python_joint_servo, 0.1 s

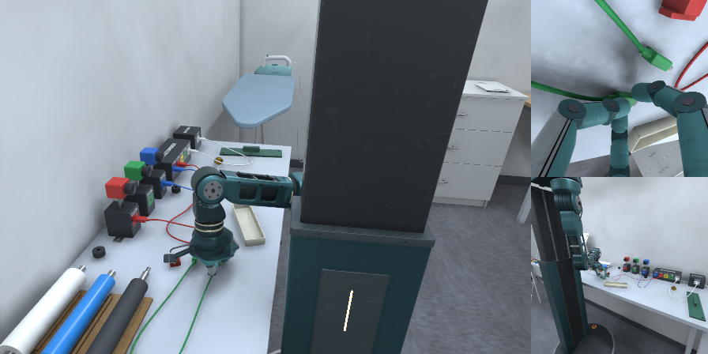R joints -114 2 101 9 -100 113, 10 286 16, 50 2 -87, 86 3 50, 13, tips 0 4 145, 20 12 152, -15 9 152. Torso joints 730. Base. Camera -679 122 596, 89 7 -45, 10 -99 4
arm.servo_j([-1.985, 0.037, 1.766, 0.164, -1.737, 1.978])
arm.gripper.move(0.013)
arm.move_thumb(0.000, 0.004, 0.145)
arm.move_index(0.020, 0.012, 0.152)
arm.move_middle(-0.015, 0.009, 0.152)
torso.move(0.730)
base.move(0.000, 0.000, 0.000)

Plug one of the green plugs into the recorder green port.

arm.servo_j([-1.984, 0.036, 1.755, 0.167, -1.727, 1.976])
arm.gripper.move(0.026)
arm.move_thumb(0.000, -0.026, 0.159)
